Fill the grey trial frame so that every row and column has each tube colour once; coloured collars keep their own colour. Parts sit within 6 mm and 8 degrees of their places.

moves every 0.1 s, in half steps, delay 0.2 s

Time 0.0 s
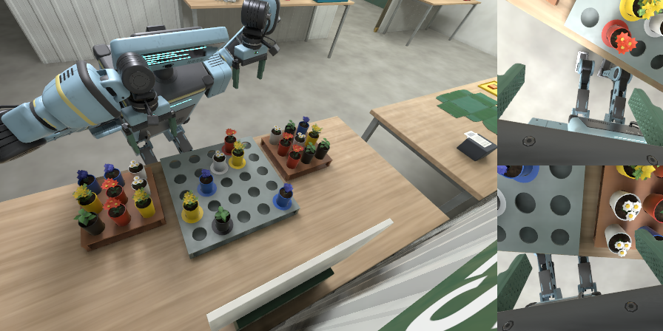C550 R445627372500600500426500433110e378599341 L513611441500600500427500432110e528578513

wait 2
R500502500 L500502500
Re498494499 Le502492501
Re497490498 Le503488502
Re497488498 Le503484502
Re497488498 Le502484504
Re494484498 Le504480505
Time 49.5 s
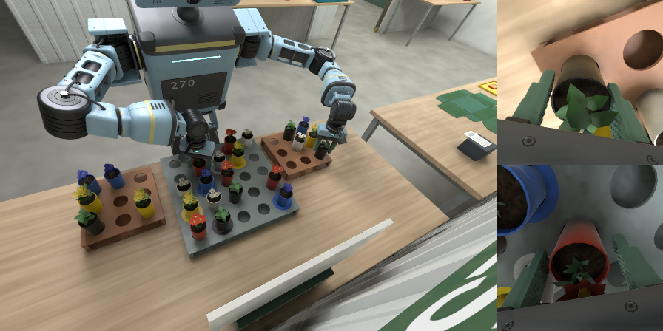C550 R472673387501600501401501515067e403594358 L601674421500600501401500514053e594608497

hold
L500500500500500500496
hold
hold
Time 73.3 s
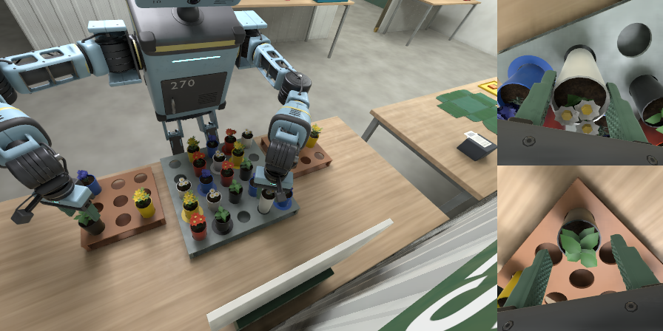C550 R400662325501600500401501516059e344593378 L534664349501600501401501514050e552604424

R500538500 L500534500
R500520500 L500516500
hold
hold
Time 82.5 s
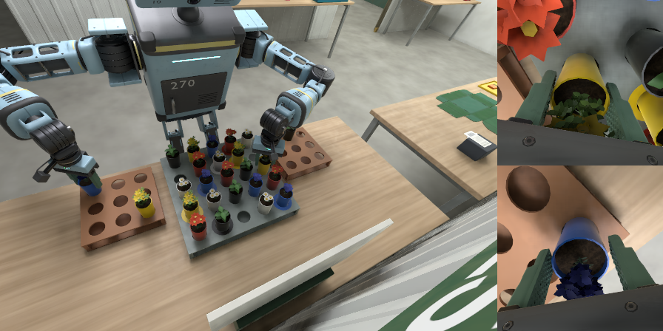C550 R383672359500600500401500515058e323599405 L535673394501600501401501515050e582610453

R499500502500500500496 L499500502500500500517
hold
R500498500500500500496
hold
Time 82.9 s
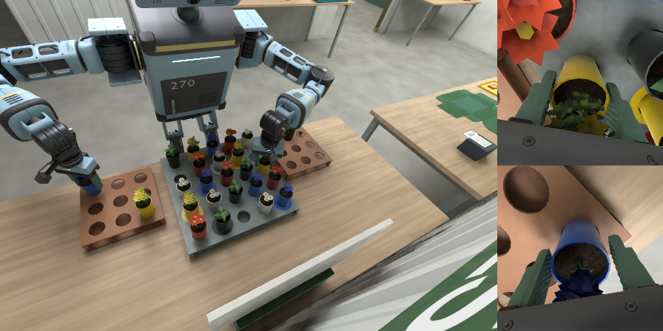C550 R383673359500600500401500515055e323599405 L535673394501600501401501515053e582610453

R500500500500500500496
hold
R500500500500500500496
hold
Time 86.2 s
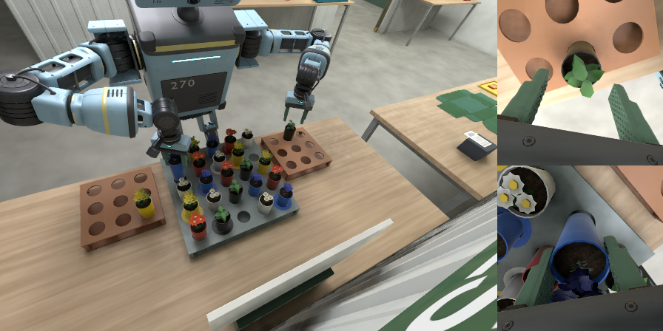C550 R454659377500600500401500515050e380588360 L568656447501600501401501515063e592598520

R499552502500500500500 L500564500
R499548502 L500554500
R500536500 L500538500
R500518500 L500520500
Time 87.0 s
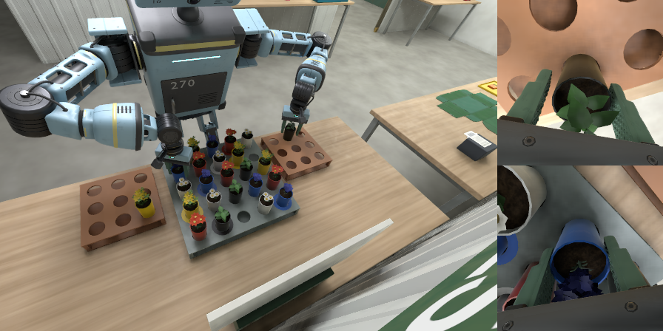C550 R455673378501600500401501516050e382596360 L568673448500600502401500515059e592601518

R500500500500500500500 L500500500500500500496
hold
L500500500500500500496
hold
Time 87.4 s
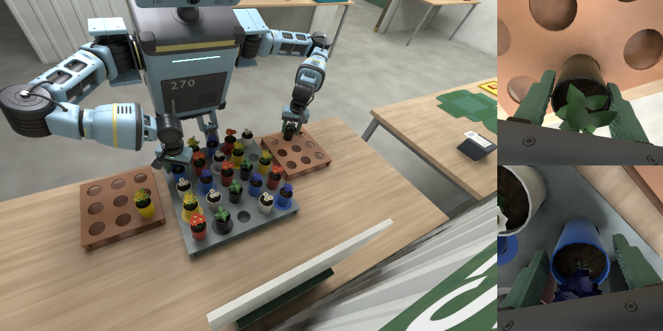C550 R455673378501600501401500516067e382596360 L567673448500600502401500515051e592601518

L500500500500500500496
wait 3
R500472500 L500476500
R500440500e492462503 L500450500
R500416500e493448505 L500428500
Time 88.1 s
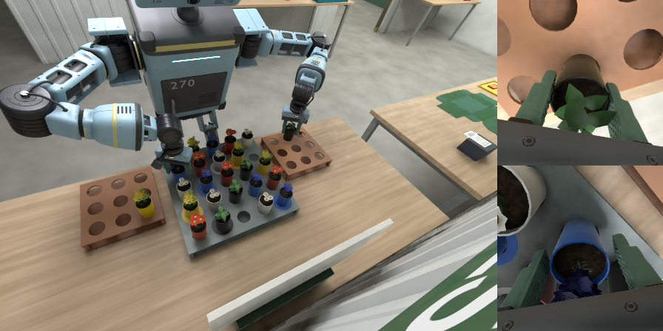C550 R454672378500600501401500516067e382596360 L567673448500600502401500515050e592601518

R498408499 L497418501
R493432488 L488430492
R484462472 L473448478
R473482454 L450464456e516496430
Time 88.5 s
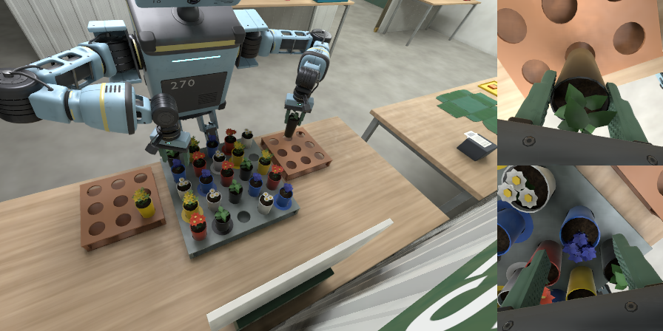C550 R454654378501600501401501515067e379586361 L567657447500600501401500514050e592598520

R467488440 L432476438e518496400
R461494430 L420484430e510500378
R460496427 L417492429e501504374
R460500427 L418500431e489504375
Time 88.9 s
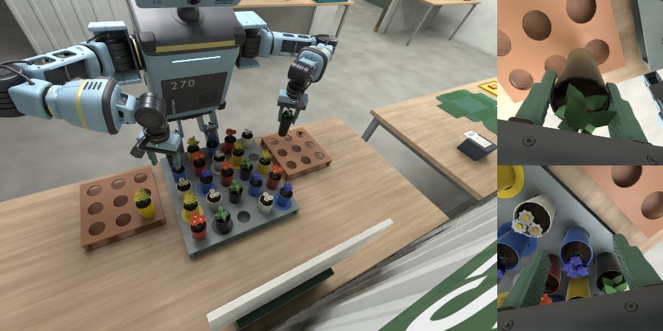C550 R448650367501600501401500516067e372585363 L555650437500600502401500515050e595598505

R460506432 L420506432e481506379
R463510435 L420514432e474510388
R466516441 L425524435e466516397
R475522455 L446536451e470522428
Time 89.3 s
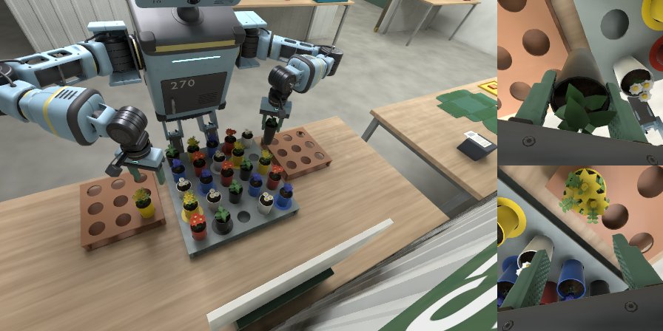C550 R439650351501600501401500516067e364586366 L537650421500600502401500514050e593599477

R484526470 L467544471e480524459
R493516488 L486530489e493516483
R499504497
L502500501
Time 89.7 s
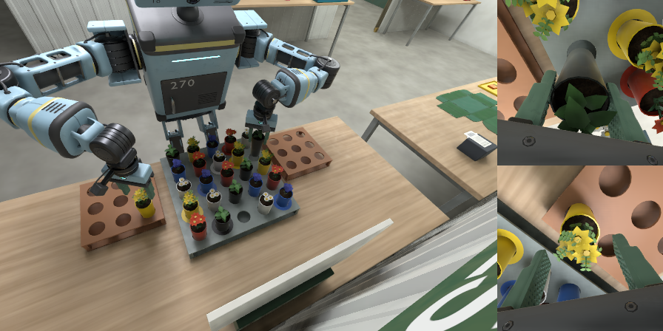C550 R434655342501600501401500516067e361589367 L526659412500600502401500515050e586603460

hold
R500504500500500500496 L500502500
R500522500 L500510500501498498500
R500544500498500499496 L500524500
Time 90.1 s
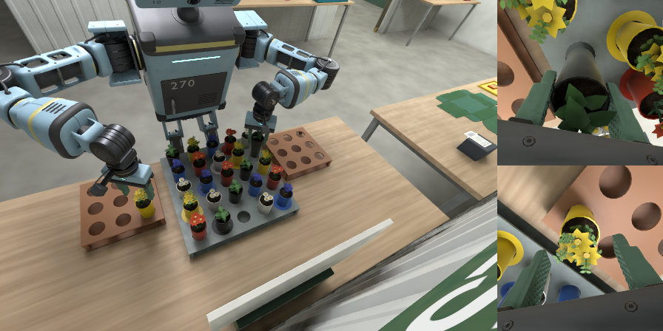C550 R434655342501600501401501516067e361589367 L526659412500600501401500515050e586604460

R500560500 L501542498
R500564500 L501554498
R501554498e512514494 L500548500
R501538498 L500534500
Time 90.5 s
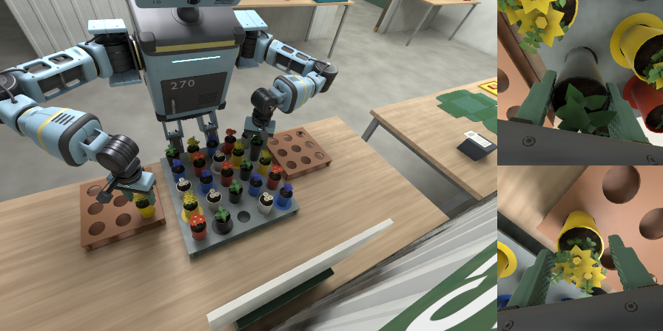C550 R434665342501600500401501516059e362593366 L526666411501600502401501514050e586607459

R500518500 L500518500
R499508502
hold
R499500502500500500496 L500500500500500500517
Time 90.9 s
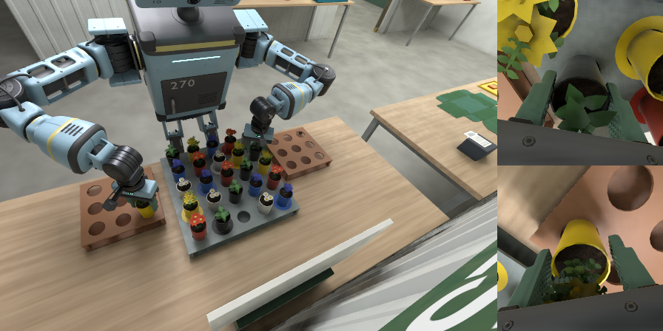C550 R435672341501600500401501516059e363595366 L526673412501600502401501514050e585611460

hold
R500498500500500500496
R500500500500500500496
R500500500500500500496
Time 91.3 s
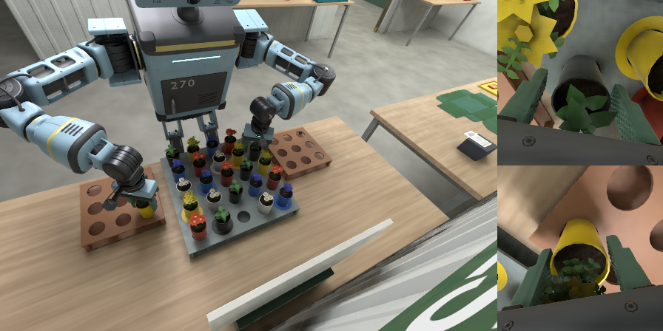C550 R434673342501600500401501516053e363595366 L526673412501600502401501514067e585611460

R500500500500500500496
hold
R500500500500500500496
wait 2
R500476500 L500470500
R500450500 L499438502
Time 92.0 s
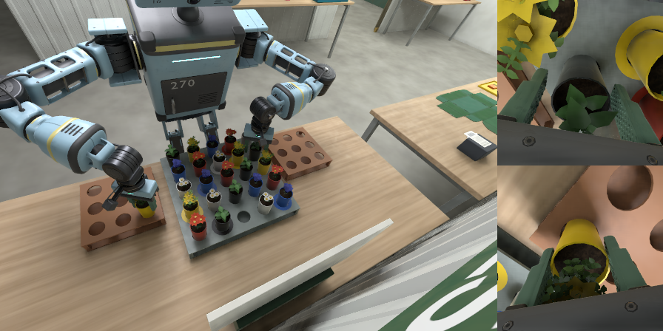C550 R434673342501600500401501516050e363595366 L526673412501600502401501514067e585611460

R501428498 L499416502e504452495
R502416501 L503408504
R511406501 L511418505
R522404500e517458497 L522438510
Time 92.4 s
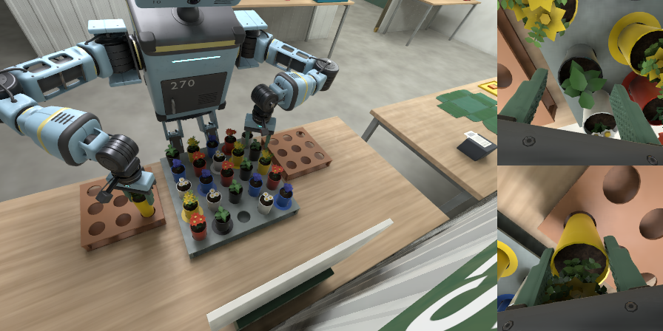C550 R435661341501600500401501516050e362592366 L526659412501600501401501514067e586605459

R545412499 L536454517
R563424497 L547464523
R580442499 L554474526500502500500
R592456498 L562480528
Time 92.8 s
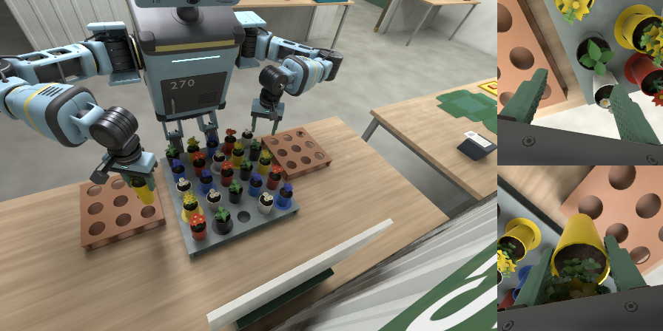C550 R442641341501600500401501515049e365584366 L532646415501600501401501514067e588597464

R597472498 L566486530
R601480498e597482487 L565492531
R601490498e601482493 L565498531
R603494499e598492499 L567502532498500499500
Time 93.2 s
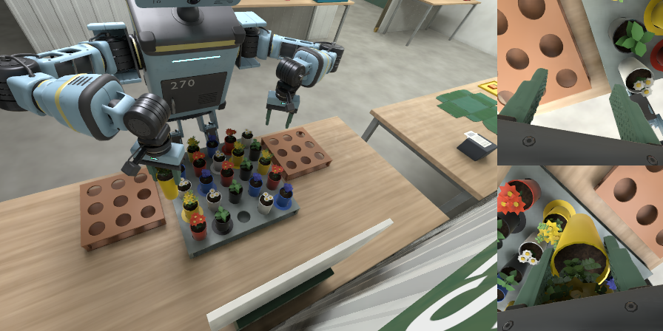C550 R462632341501600500401501516049e384579361 L546641421501600501401500514067e593596478

R603498499 L565504531
R601498498 L560504527
R601498498 L555508524
R601500498 L549512524
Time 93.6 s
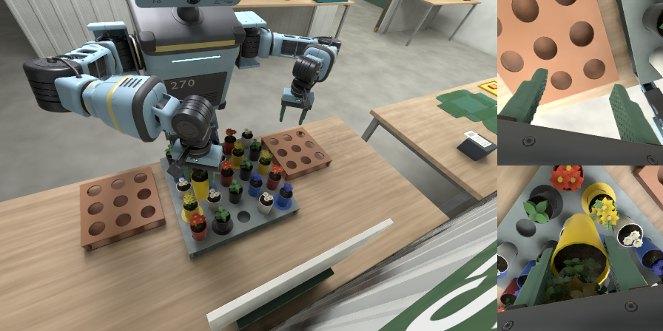C550 R485631341501600501401501516049e406577361 L560642428501600500401501515067e595596494

R597504498 L540514519
R585512499 L531516515
R565538498 L516512508
R546562496
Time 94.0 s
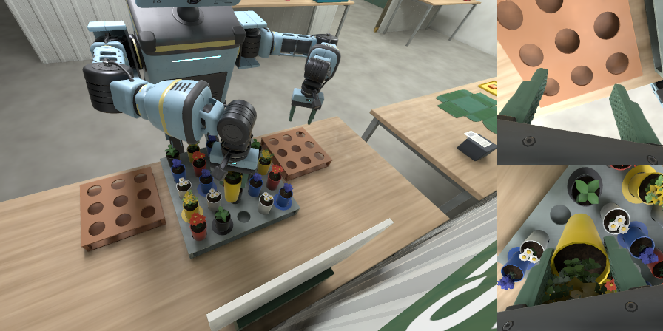C550 R507632341501600501401501516049e430579366 L570645433501600501401501515067e595597504

R529584496499498502500
R514592498
R505584498
R503566499
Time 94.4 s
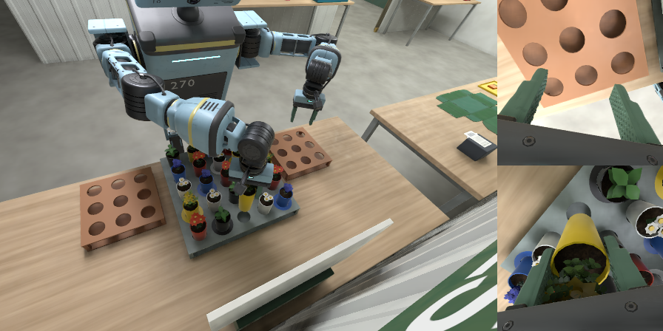C550 R516647341500600501401500515049e445588373 L571646433501600501401501515067e595597506

R500538500
hold
hold
hold
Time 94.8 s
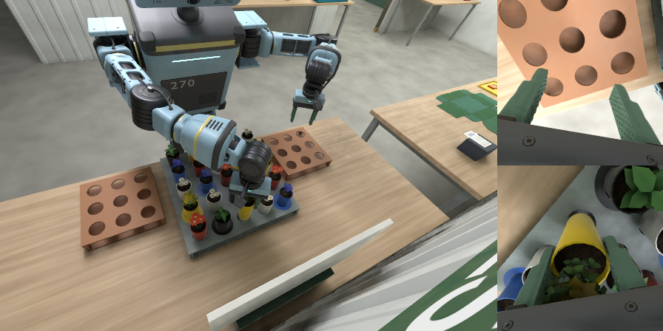C550 R517659341500600500401500515049e447596373 L571646433501600501401501515067e595597506

R499510502501500498500
R498526504
R498544504501502498500
R499554502
R500550500
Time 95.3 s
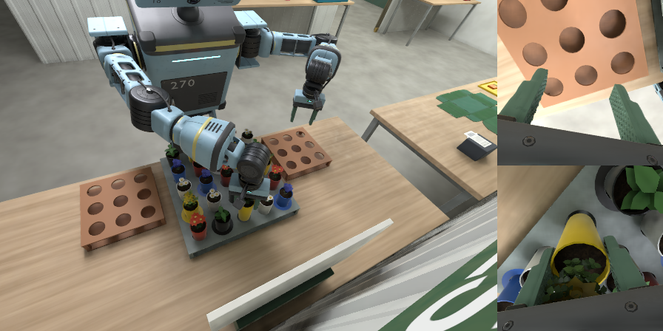C550 R516662341501600500401501515049e446598373 L571646433501600501401501515067e595597506

R502536501500500500517
R500518500
hold
hold
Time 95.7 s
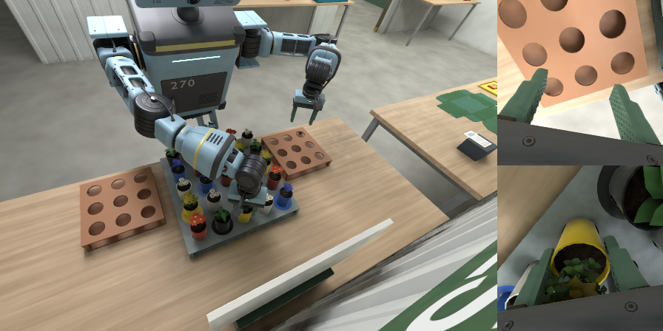C550 R516672341502600501401501516053e447604374 L571646433501600501401501515067e595597506

R500500500
hold
hold
hold
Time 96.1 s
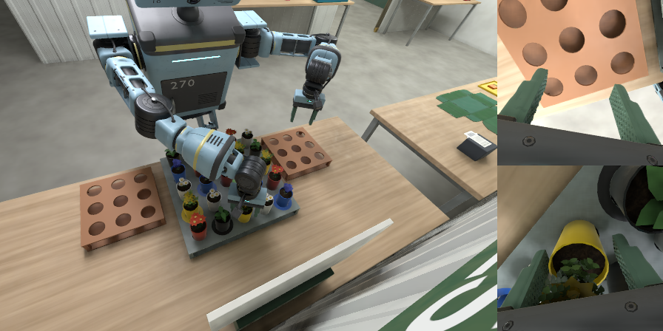C550 R516673341501600501401501516066e447604374 L571646433501600501401501515067e595597506

R500470500
R500438500
R500414500
R497408501
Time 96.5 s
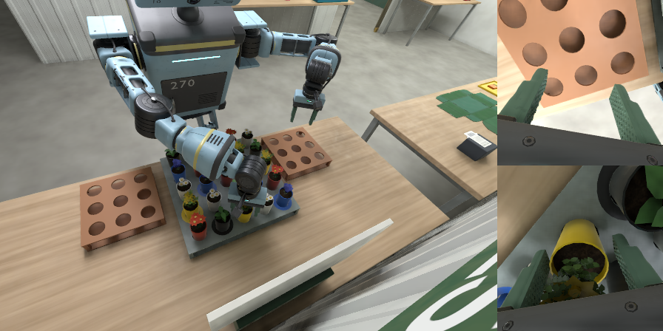C550 R516670342501600501401501516066e446603374 L571646433501600501401501514067e595597506

R479412501
R454426502e440444469
R425446504
R403464507
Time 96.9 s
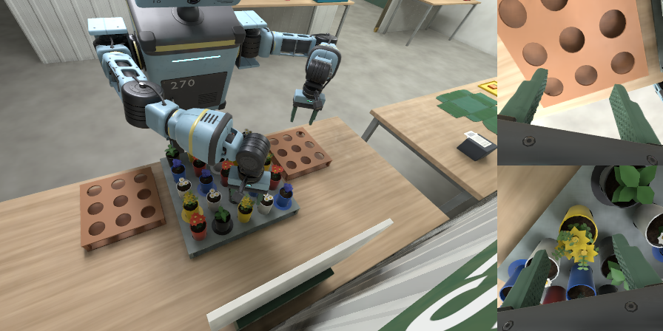C550 R515651342501600501401501516066e442592371 L571646433501600501401501514067e595597506

R394480508
R392486508
R392492508
R392498508
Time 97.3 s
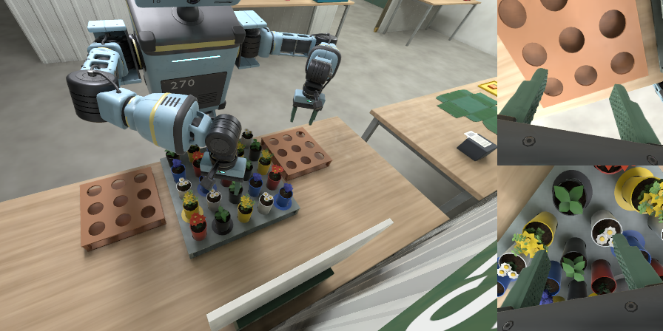C550 R495642343502600500401501516066e419583362 L571646433501600501401501515067e594597506

R392502508e394492500
R390502507
R390504507
R392504508
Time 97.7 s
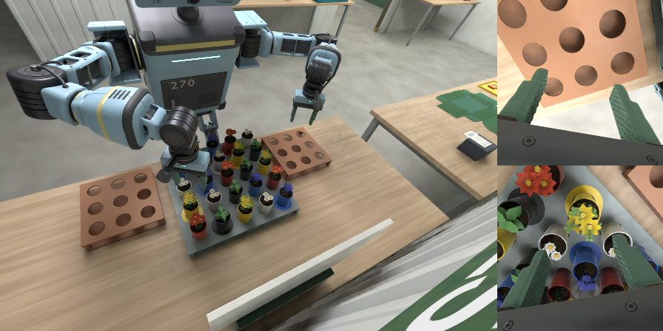C550 R471641344502600500401502516066e394581360 L571646433501600501401501514067e595597506

R394508508
R402510506
R420516504501498503500e429510528
R443520503e452506521 Le499492497
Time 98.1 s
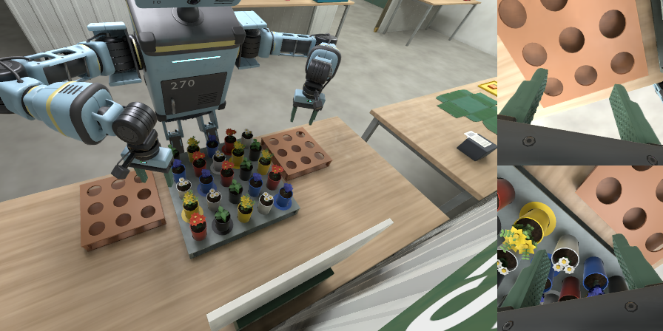C550 R447642345502600500401502516066e370583364 L571645433501600501401501515067e595597506

R472514502
hold
hold
hold
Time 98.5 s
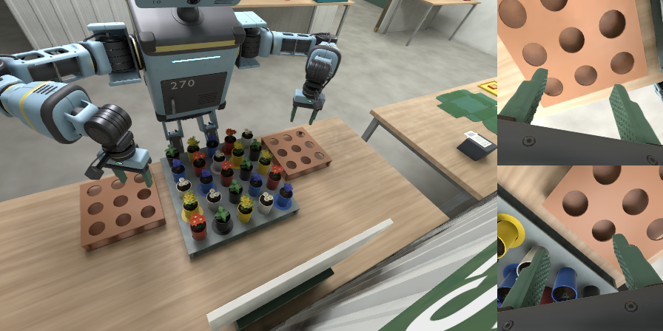C550 R434645346501600500401501515066e359585369 L571645433501600500401501515067e595596506

hold
hold
hold
R500500500
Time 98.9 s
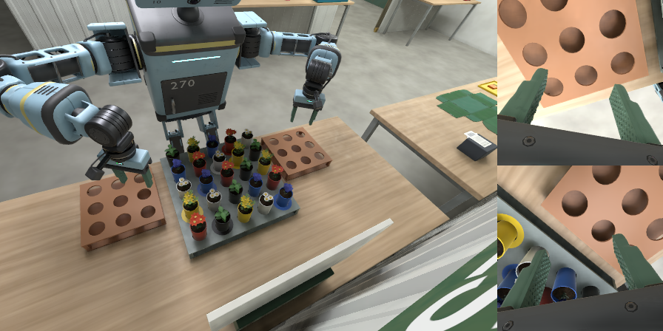C550 R434645346500600501401500515066e359585368 L571646433501600501401501514067e595596506

hold
hold
hold
hold
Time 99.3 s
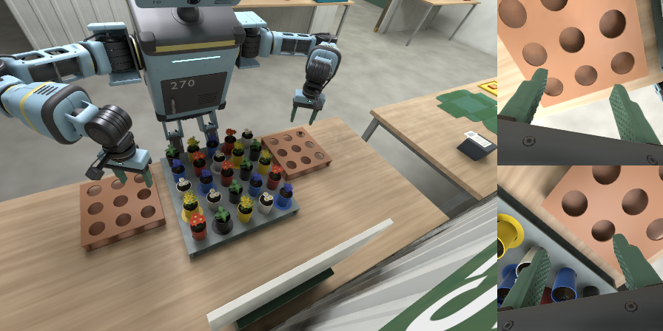C550 R434645346500600501401500515066e359585368 L571646433501600501401501514067e595596506

hold
hold
hold
hold
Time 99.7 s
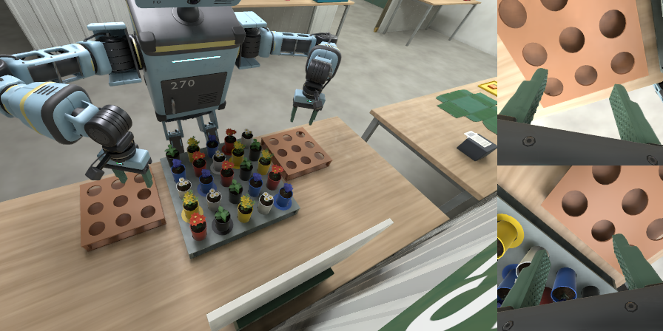C550 R434645346500600501401500515066e359585368 L571646433501600501401501514067e595596506

done
